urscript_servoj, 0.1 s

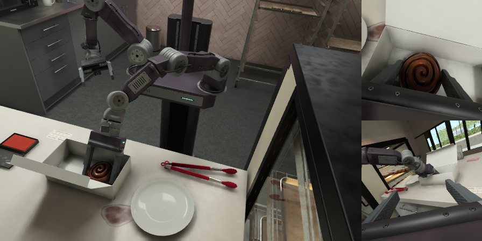R joints 84 35 138 59 88 15, 296 -287 160, 80 59 -9, 57 -80 -17, 110. L joints -32 65 51 144 -35 57, 660 -88 24, 63 0 -78, 0 -100 0, 88. Torso joints 660. Camera 1096 258 690, -77 -15 -62, -27 96 9
servoj([1.4663, 0.6184, 2.4134, 1.0332, 1.5393, 0.2595]) # right
rq_move(0) # right
servoj([-0.5609, 1.1332, 0.8908, 2.5176, -0.6073, 0.9878]) # left
rq_move(50) # left
set_torso([0.660])

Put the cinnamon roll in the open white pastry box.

servoj([-0.5609, 1.1305, 0.8996, 2.5140, -0.6018, 0.9938]) # left
rq_move(0) # left
